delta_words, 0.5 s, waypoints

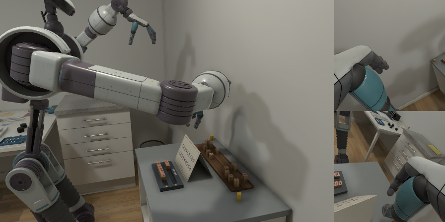R 110 432 1152, -6 100 1, -81 -6 58, 11, tips 21 37 153, 23 80 154, 9 55 92. L -152 36 1559, 0 100 0, -97 0 -22, 119, tips 21 14 152, 30 -130 154, 6 -130 154. Base. Camera 619, -1 30 95, 100 3 0

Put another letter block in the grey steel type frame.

R right 81 down 113 away 47 tipnear 1 cw 21 tipright 2 close 1t500500500i500499500m500500501 L right 0 tipaway 0 B500500500
